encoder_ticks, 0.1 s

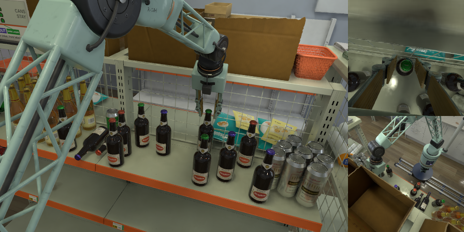R joints 47 32 82 10 43 -23, 716 -674 1181, 34 -20 -92, -49 -87 0, 52. Torso joints 91. Base. Camera -146 -315 1668, 85 -20 -49, -21 -98 4
2580,2415,2982,2157,2542,1787,52,91,0,0,2048

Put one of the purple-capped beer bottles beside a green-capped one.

2580,2413,2979,2156,2547,1788,52,91,0,0,2048
